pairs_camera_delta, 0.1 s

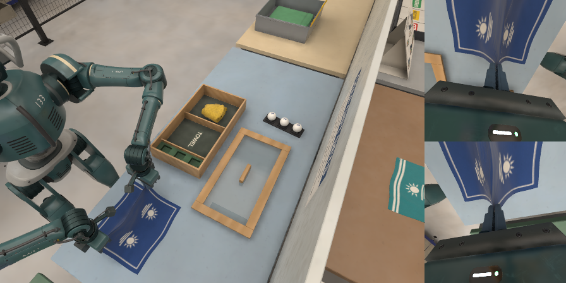R -370 338 872, -4 58 81, 87 42 -26, 2. L -246 165 1002, -3 59 81, -86 -43 27, 2. Base. Camera 1009, -2 -61 -80

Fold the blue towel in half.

R: position x=-33 y=-33 z=-12 rotation rx=+0.7 ry=-2.2 rz=+1.0 grip=-2 | L: position x=-35 y=-34 z=-11 rotation rx=+1.2 ry=-2.1 rz=+0.9 grip=-2 | base forward=+0 left=+0 turn_left=+0.0
